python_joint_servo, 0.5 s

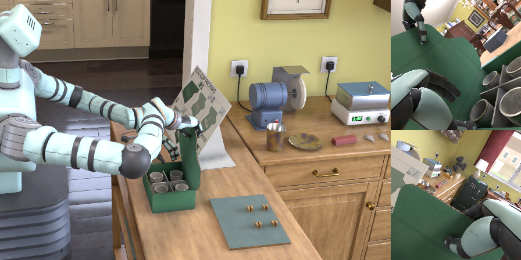R joints 80 47 -66 103 59 -74 110, 584 -31 240, 24 33 -91, 97 -3 25, 0, tips 14 35 102, 18 47 104, 3 47 104. L joints 42 46 -49 101 63 -26 8, 531 64 101, 33 -41 -85, -53 67 -53, 42, tips 13 -13 104, 18 -68 105, 3 -68 105. Torso joints 288. Base. Camera 110 -1597 1106, 26 85 -46, 96 -27 5
right.servo_j([1.388, 0.815, -1.147, 1.798, 1.034, -1.293, 1.915])
right.gripper.move(0.000)
right.move_thumb(0.014, 0.035, 0.102)
right.move_index(0.018, 0.047, 0.104)
right.move_middle(0.003, 0.047, 0.104)
left.servo_j([0.741, 0.803, -0.851, 1.759, 1.095, -0.447, 0.144])
left.gripper.move(0.042)
left.move_thumb(0.013, -0.013, 0.104)
left.move_index(0.018, -0.068, 0.105)
left.move_middle(0.003, -0.068, 0.105)
torso.move(0.288)
base.move(0.000, 0.000, 0.000)

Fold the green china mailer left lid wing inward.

right.servo_j([1.195, 0.790, -1.175, 1.946, 0.311, -1.317, 2.127])
right.move_thumb(0.014, 0.042, 0.100)
right.move_index(0.017, 0.040, 0.102)
right.move_middle(0.003, 0.045, 0.104)
left.servo_j([0.741, 0.801, -0.856, 1.751, 1.097, -0.438, 0.134])
left.gripper.move(0.049)
left.move_thumb(0.012, -0.007, 0.105)
left.move_middle(0.004, -0.068, 0.105)
